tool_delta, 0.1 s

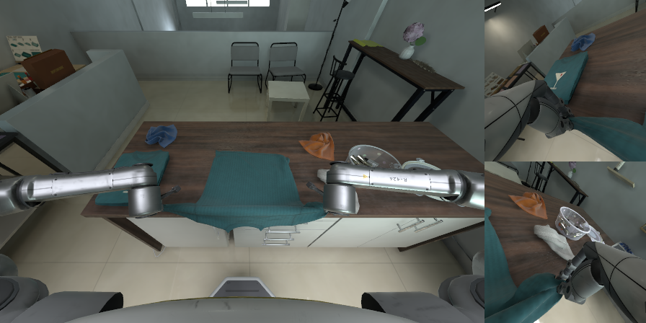R 345 605 284, 0 100 0, 84 0 54, 0, tips 16 37 134, 26 52 135, 5 50 135, -11 51 132. L -332 605 288, 0 100 0, 75 0 -66, 0, tips 17 -40 135, 26 -54 136, 7 -52 135, -11 -51 132. Base. Head 0 49. Camera 1583, 0 75 66, 100 0 0

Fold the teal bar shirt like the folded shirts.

R500500502500500500501t505540480i492477488m500489494r500500500 L500500502t506456476i492525487m498513493r500500500 B500500500 E500500
